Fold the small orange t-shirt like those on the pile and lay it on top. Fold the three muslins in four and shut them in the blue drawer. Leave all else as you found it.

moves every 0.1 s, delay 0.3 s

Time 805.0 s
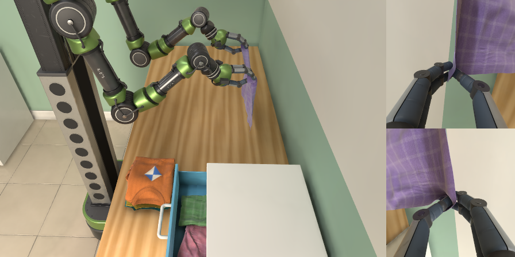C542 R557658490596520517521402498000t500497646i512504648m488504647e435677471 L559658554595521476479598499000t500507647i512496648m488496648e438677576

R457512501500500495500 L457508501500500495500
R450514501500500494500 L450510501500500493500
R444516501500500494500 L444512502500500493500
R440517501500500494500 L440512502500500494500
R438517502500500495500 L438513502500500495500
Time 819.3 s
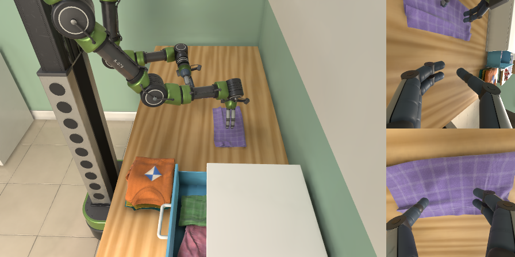C542 R544737521500600499497499400085t500448646i512550647m488550647e461665482 L499717547527573437490437423022t500520646i512481647m488481646e402679575

R499514500
R499510500
R499506500
hold
hold
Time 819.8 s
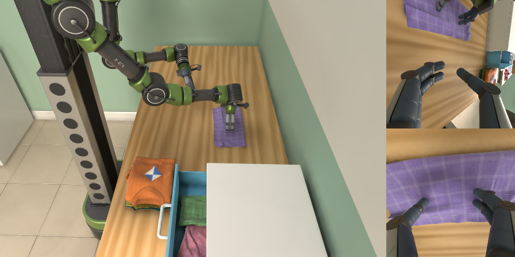C542 R544744521500600499496499400085t500448646i512550647m488550647e463664482 L499717546527573437490437423022t500520646i512481647m488481646e402679575

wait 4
L500500499
Rt500500499
hold
hold
hold
Rt500502500i500497500m500497500
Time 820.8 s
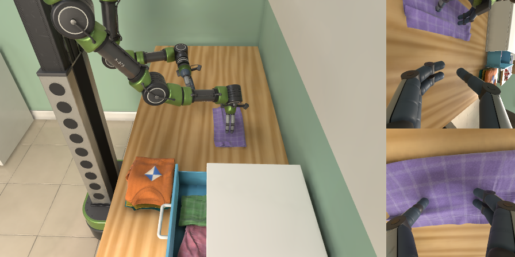C542 R544744521500600499496499400085t500448645i512551647m488551647e464664482 L499717546527573437490437423022t500520646i512481647m488481646e402679575

Rt500506501
Rt500510500i500494500m500494500
Rt500511500i500492500m500492500
Rt500508500i500494500
Ri500495500
Rt500501500i500498500m500498500
